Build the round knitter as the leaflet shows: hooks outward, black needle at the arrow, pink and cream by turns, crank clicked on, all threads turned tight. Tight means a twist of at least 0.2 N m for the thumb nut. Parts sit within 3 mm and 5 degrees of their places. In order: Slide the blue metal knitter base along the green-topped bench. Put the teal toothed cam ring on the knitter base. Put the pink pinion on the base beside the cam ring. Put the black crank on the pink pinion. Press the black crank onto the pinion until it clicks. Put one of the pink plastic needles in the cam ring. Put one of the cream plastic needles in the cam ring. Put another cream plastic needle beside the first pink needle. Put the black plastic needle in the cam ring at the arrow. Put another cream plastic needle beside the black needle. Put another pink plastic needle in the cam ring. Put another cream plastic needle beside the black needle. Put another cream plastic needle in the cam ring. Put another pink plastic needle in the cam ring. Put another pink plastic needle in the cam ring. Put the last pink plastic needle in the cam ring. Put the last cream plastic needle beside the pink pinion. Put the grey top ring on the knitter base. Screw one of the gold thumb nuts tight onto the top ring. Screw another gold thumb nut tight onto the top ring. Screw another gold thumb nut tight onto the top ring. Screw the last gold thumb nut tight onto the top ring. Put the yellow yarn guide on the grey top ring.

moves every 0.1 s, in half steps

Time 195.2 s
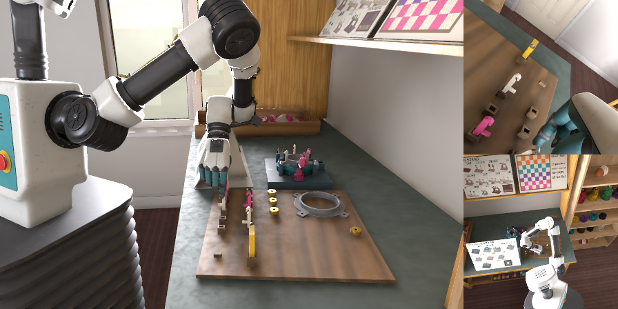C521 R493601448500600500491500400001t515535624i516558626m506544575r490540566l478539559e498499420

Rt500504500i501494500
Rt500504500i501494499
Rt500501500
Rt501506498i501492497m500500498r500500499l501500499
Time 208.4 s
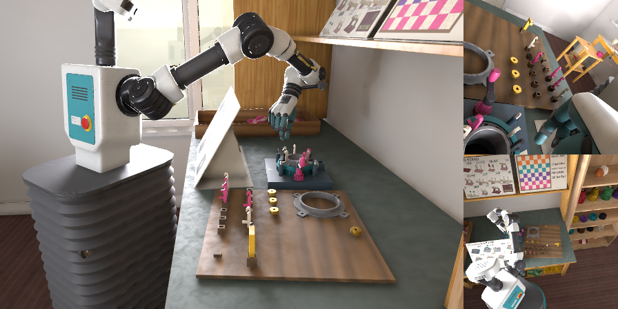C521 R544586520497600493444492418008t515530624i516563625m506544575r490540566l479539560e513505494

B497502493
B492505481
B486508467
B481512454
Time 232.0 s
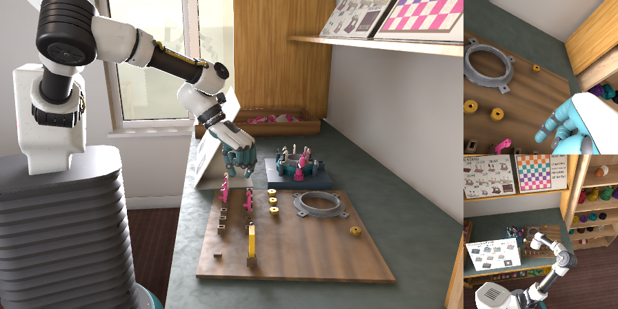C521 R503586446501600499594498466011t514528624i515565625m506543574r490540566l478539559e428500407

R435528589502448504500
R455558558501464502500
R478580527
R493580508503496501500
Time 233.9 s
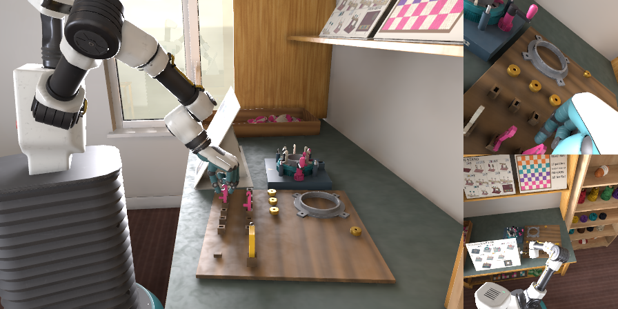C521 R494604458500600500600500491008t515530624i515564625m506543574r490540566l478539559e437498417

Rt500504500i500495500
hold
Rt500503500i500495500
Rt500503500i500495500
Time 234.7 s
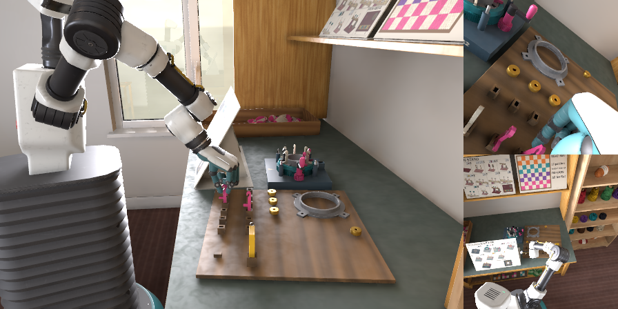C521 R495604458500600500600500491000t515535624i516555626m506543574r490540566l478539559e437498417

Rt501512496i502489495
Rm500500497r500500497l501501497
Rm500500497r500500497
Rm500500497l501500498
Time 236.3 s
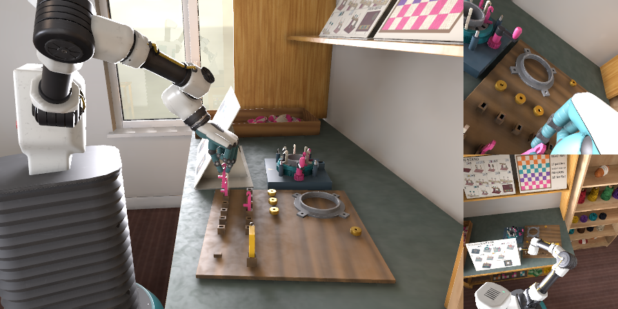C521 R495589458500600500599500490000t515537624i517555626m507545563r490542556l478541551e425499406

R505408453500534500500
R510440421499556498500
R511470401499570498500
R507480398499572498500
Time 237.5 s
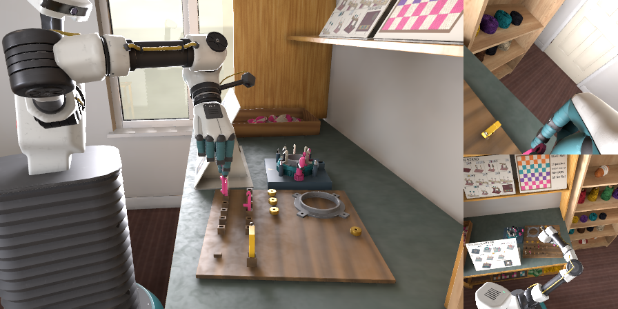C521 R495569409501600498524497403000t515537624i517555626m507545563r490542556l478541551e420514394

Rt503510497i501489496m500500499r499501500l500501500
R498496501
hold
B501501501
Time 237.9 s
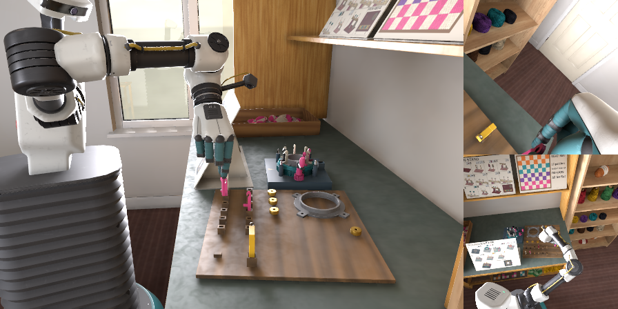C521 R495569408501600496523496403000t516536624i516554625m507545563r489543556l478542551e420513394

B506506504
B512512508
B520519513
B526525518
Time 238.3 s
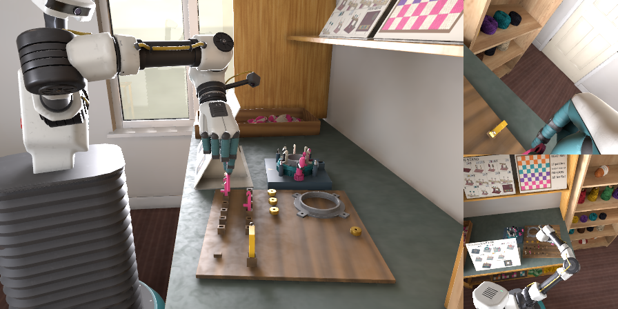C521 R499569416501600497525496403000t516536624i516554625m507545563r489543556l478542551e425513402

B531532523
B536538527
B541542530
B546546532
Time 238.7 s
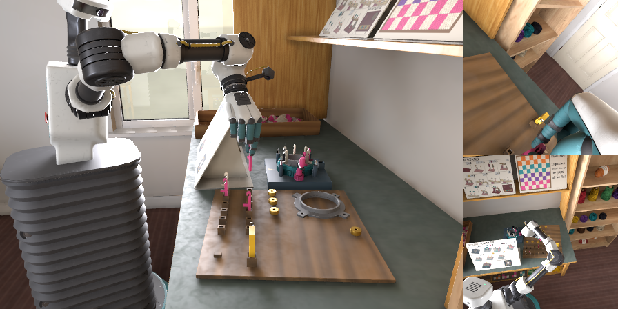C521 R513569446501600497532496405000t516536624i516554625m507545563r489543556l478542551e440513426

B547548534
Rt501510497 B550551536
B551552537
B552554538
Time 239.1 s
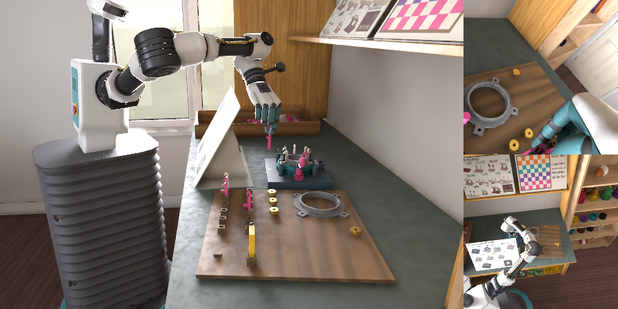C521 R527570482501600496540496408000t516536624i516554625m507545563r489543556l478542551e458513460

B551553538
B550551536
B547548534
B543545531
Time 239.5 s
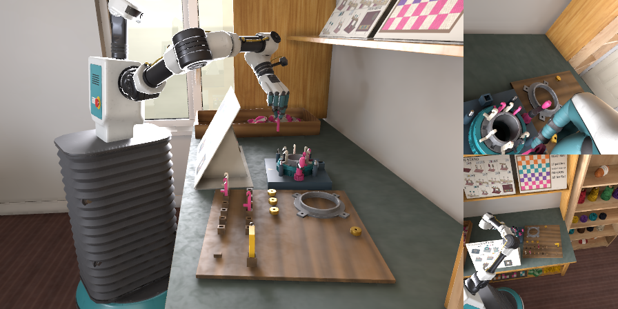C521 R541570534502600496551496414000t516536624i516554625m507545563r489543556l478542551e473513498

B540541529
B536536526
B530531522
B524525518
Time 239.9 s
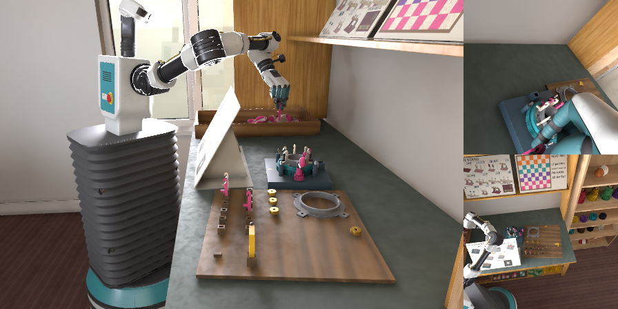C521 R546570567502600497557496418000t516536624i516554625m507545563r489543556l478542551e482514526

B518518513
B512511508
Rt500510497
hold
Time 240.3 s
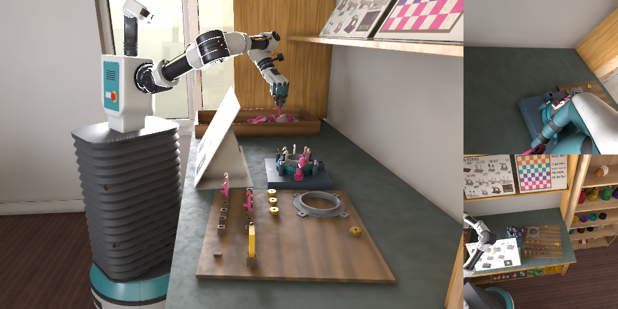C521 R547569579502600497559496419000t516536624i516554625m507545563r489543556l478542551e484514536

hold
hold
hold
hold
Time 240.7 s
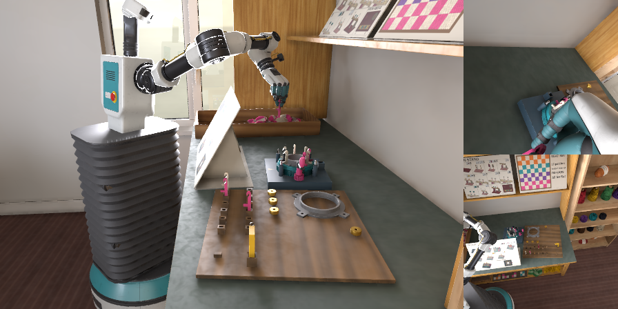C521 R547570578502600497559496419000t515536624i516554625m507545563r489543556l478542551e484513537

hold
hold
hold
R504498474498522498500
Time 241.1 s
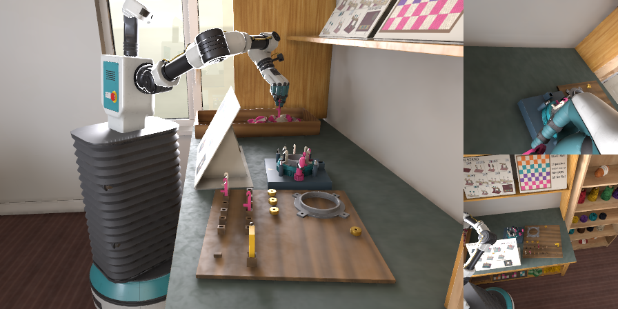C521 R547570578502600497559496419000t515536624i516554625m507545563r489543556l478542551e484513536

R513500443498546498500
R519504413498562498500
R522506396498568498500
R521508386498570500500
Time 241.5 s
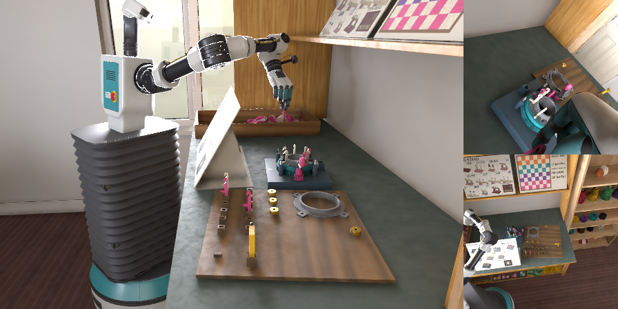C521 R551571563502600495527495404000t515536624i516554625m507545563r489543556l478542551e486519535

R519508385496570500500
R519508385496570500500
R519508389496570500500
R518508397498568500500
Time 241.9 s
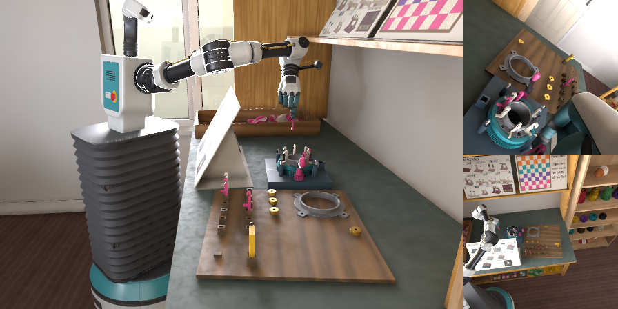C521 R555573541498600494481494402000t515536624i516554625m507545563r489543556l478542551e488521537

R516508407498562500500
R515526425498552498500
R513556445498538498500
R506574468498524498500
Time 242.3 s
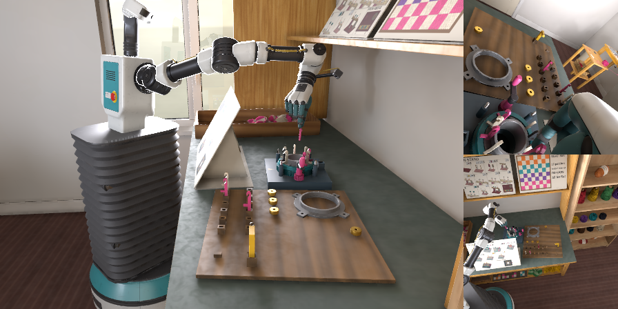C521 R559579526496600494447493415000t515536624i516554625m507545563r489543556l478542551e495522546

R499570484
R496544496
R494518500
R494500500
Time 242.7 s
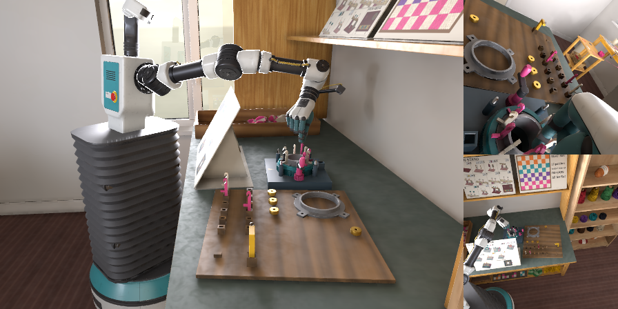C521 R560590524496600493443492418000t515536624i516554625m507545563r489543556l478542551e498526548

hold
hold
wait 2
R492496500
R490496501
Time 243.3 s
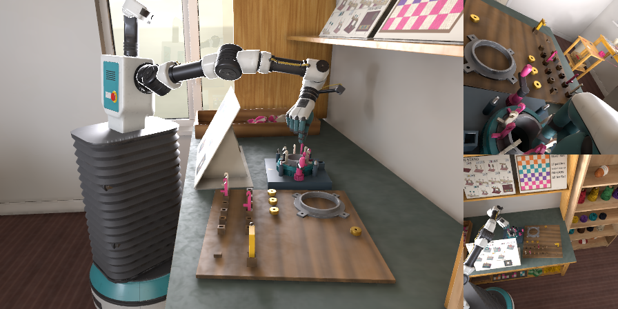C521 R559590524496600493443492418000t515536624i516554625m507545563r489543556l478542551e497526548

hold
hold
hold
hold
R492498498500502498500
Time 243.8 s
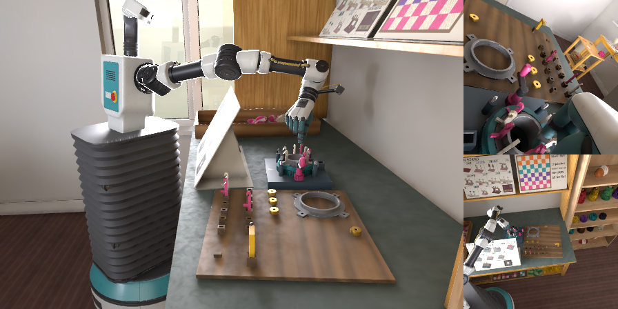C521 R559590524496600494443492418000t515536624i516554625m507545563r489543556l478542551e497526547

R490502497498504498500
R490506497498504498500
R492508498t502510497i502490496
R494510500500502500500
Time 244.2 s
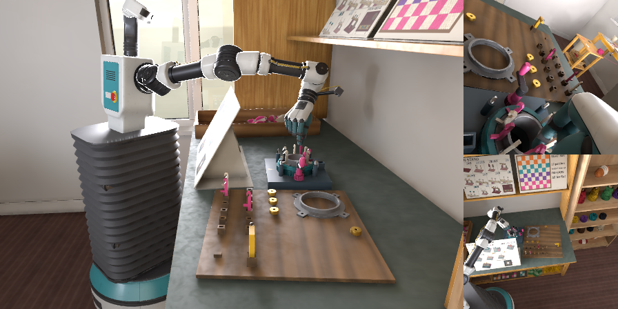C521 R558592524497600493442492419000t515536624i516554625m507545563r489543556l478542551e497527547

R494510500
R494508500
R494506500
R494508500
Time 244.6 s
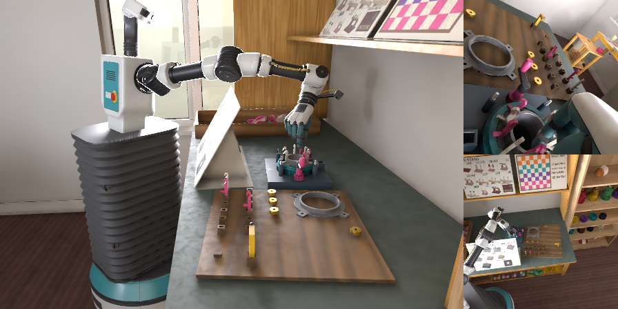C521 R558594524496600493441492420000t515536624i517554625m507545563r489543556l478542551e497528547

R494508498
R496508500
R494508500
R494508500
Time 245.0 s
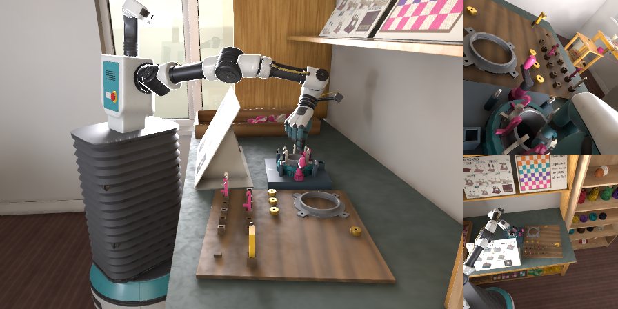C521 R558597524497600493441492420000t515536624i517554625m507545563r489543556l478542551e498529548

R494508500
R494508500
R494506500
hold
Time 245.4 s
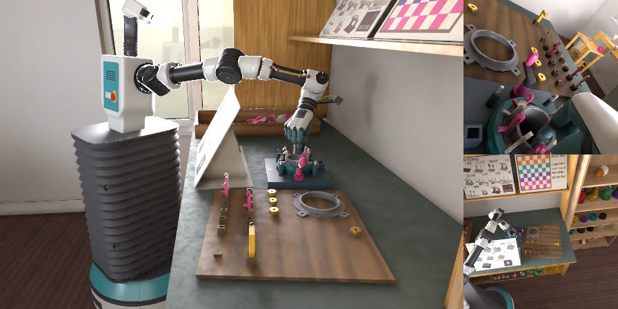C521 R558599523497600493441492420000t515536624i517554625m507545563r489543556l478542551e498530548

hold
R494496500
hold
hold
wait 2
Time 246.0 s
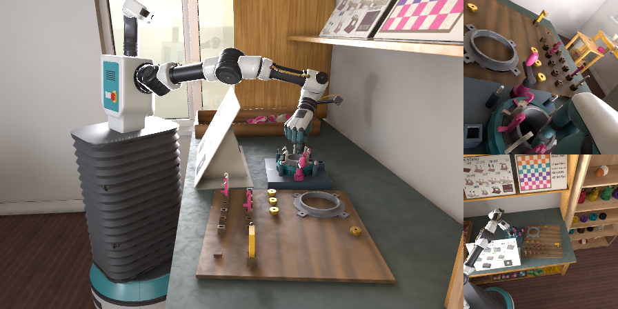C521 R558599523497600493441492420000t515536624i517554625m507545563r489543556l478542551e498530548

hold
Rt502508498i501493498
Rt500503499i500498499
Rt500499500i500501500
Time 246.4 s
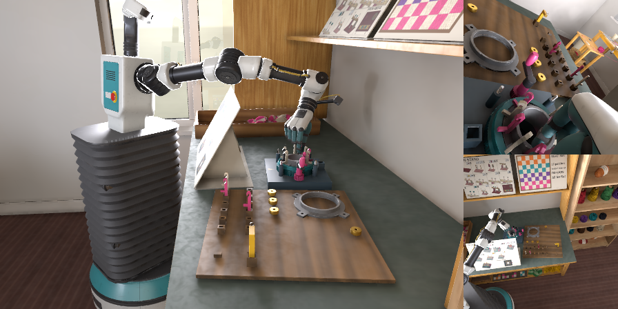C521 R558599523497600493441492420000t515537624i517555626m507545563r489543556l478542551e498530548

Rt500496500i500503500
Rt500495500i500504500
Rt500494500i499507500m500499505r500498503l501498503
Rt500497500m500499504r500498506l500499503
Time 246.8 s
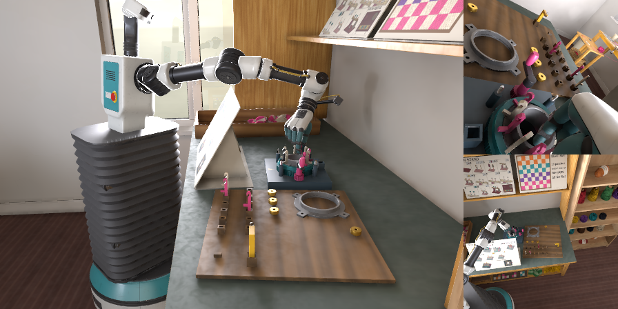C521 R558599523497600493441492420007t515530624i516561625m507544565r490542558l478541553e498530548

Rm500499508r500499504l500499504
Rr500500502
Rm500501504r500500502l501498504
Rm500500502
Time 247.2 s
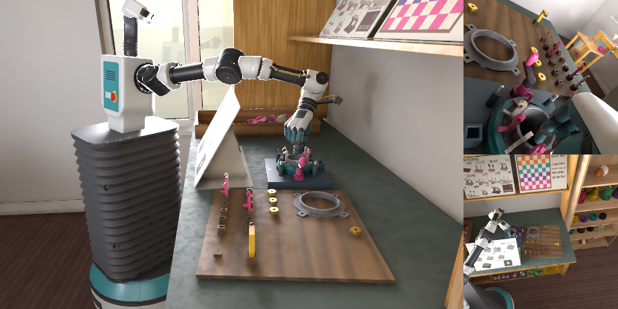C521 R558599523497600493441492420008t515530624i516564626m507544571r490541561l478540556e498530548

Rm500500502r500500502l501499503
Rr500500502
Rm499500502r500500502
R494480500t500498501i499502500r500500502
R494454500l500500501
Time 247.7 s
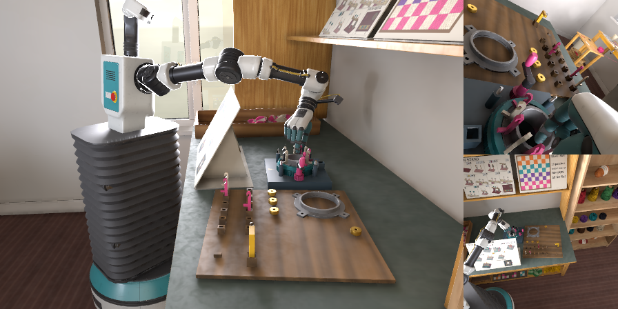C521 R558597523496600493441492420009t515529624i515564626m506543574r490541565l478539559e498530548

R495432510502494498500t500498500r500499501
R494424528502482498500
R491434553502466500500
R490456573500452500500
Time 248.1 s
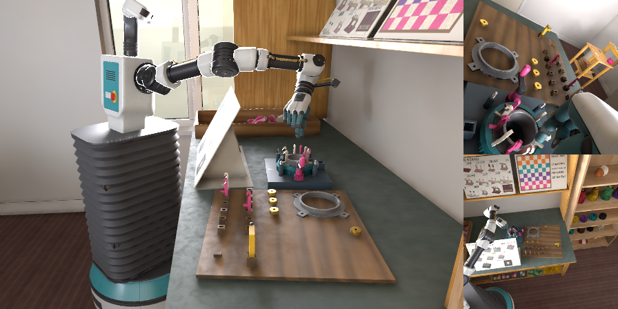C521 R558585530498600494454494412011t515528624i515565626m506544574r490540566l478539560e494524544

R491474587500444500500
R492482595502440500500
R492484593502442500500
R492486593504440500500
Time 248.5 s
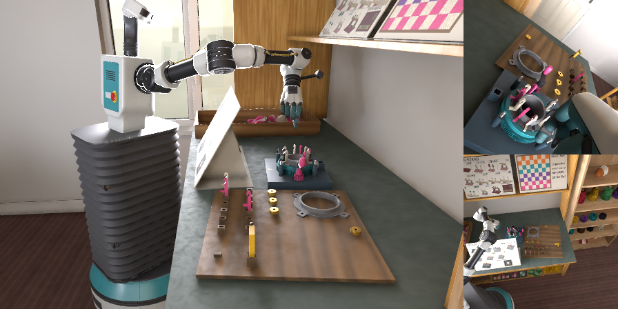C521 R557582548501600494491494401011t515528624i515565626m506544574r490540566l478539560e490522539

R489486589504442500500
R489488587504444500500
R490490567502456500500
R492494537
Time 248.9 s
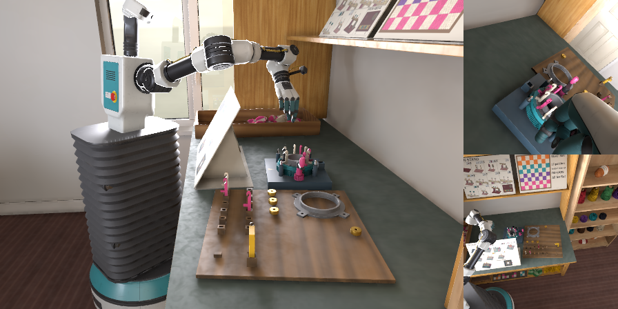C521 R556581563502600496525495403011t515528624i515565626m506544574r490540566l478539560e489518539

hold
R498496500502500500500
hold
hold
hold
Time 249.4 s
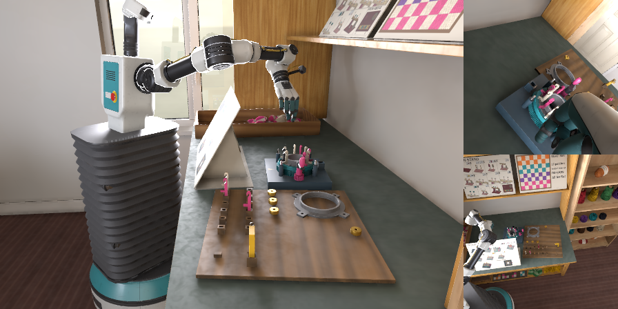C521 R556580563502600497526496403011t515528624i515565626m506544574r490540566l478539560e489518539

hold
R498496500
R500496500
hold
hold
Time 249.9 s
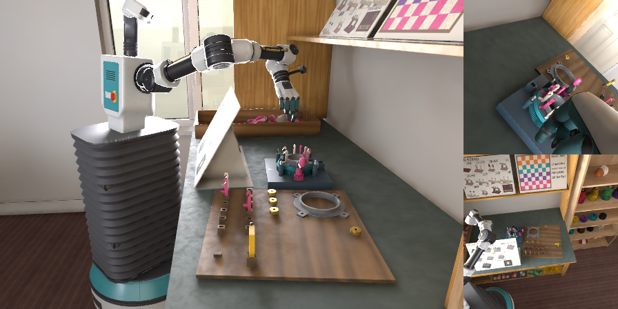C521 R556580563502600497526496403011t515528624i515565626m506544574r490540566l478539560e489518539

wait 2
B498499499
B495496497
B491493495
B486490493
